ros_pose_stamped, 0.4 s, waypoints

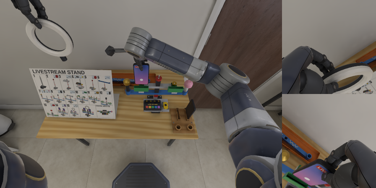R 556 -1 382, 3 -12 -99, 100 -2 4, 3, tips 15 37 124, 24 55 125, 6 55 126, -10 43 56, -22 42 51. L 578 364 577, 0 0 -100, -100 -1 0, 16, tips 16 -30 125, 24 -61 126, 7 -62 125, -10 -43 56, -22 -42 51. Base. Head 0 55. Camera 108 3 803, 57 0 -82, 0 -100 0
right_pose: {position: {x: 0.5564, y: -0.0005, z: 0.3823}, orientation: {x: 0.712, y: 0.699, z: -0.028, w: 0.053}}
right_gripper: {position: 0.0027}
right_thumb: {thumb_x: 0.0148, thumb_y: 0.0374, thumb_z: 0.1244}
right_index: {index_x: 0.0239, index_y: 0.0553, index_z: 0.1253}
right_middle: {middle_x: 0.0060, middle_y: 0.0549, middle_z: 0.1258}
right_ring: {ring_x: -0.0100, ring_y: 0.0430, ring_z: 0.0559}
right_little: {little_x: -0.0219, little_y: 0.0417, little_z: 0.0507}
left_pose: {position: {x: 0.5776, y: 0.3637, z: 0.5773}, orientation: {x: -0.710, y: 0.704, z: 0.000, w: 0.000}}
left_gripper: {position: 0.0162}
left_thumb: {thumb_x: 0.0163, thumb_y: -0.0299, thumb_z: 0.1247}
left_index: {index_x: 0.0244, index_y: -0.0606, index_z: 0.1257}
left_middle: {middle_x: 0.0068, middle_y: -0.0617, middle_z: 0.1250}
left_ring: {ring_x: -0.0099, ring_y: -0.0433, ring_z: 0.0556}
left_little: {little_x: -0.0219, little_y: -0.0422, little_z: 0.0510}
base: {forward: 0.0000, left: 0.0000, turn_left: 0.000}
head: {pan: -0.001, tilt: 0.963}

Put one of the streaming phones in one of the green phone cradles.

right_pose: {position: {x: 0.5561, y: -0.0020, z: 0.3772}, orientation: {x: 0.712, y: 0.700, z: -0.026, w: 0.050}}
right_gripper: {position: 0.0000}
right_thumb: {thumb_x: 0.0241, thumb_y: 0.0895, thumb_z: 0.0865}
right_index: {index_x: 0.0172, index_y: 0.0273, index_z: 0.1093}
right_middle: {middle_x: 0.0040, middle_y: 0.0270, middle_z: 0.1070}
right_ring: {ring_x: -0.0104, ring_y: 0.0424, ring_z: 0.0561}
right_little: {little_x: -0.0214, little_y: 0.0413, little_z: 0.0510}
left_pose: {position: {x: 0.5767, y: 0.3630, z: 0.5783}, orientation: {x: -0.710, y: 0.704, z: 0.001, w: 0.001}}
left_gripper: {position: 0.0012}
left_thumb: {thumb_x: 0.0209, thumb_y: -0.0591, thumb_z: 0.1136}
left_index: {index_x: 0.0204, index_y: -0.0409, index_z: 0.1170}
left_middle: {middle_x: 0.0064, middle_y: -0.0535, middle_z: 0.1219}
left_ring: {ring_x: -0.0100, ring_y: -0.0427, ring_z: 0.0558}
left_little: {little_x: -0.0214, little_y: -0.0417, little_z: 0.0513}
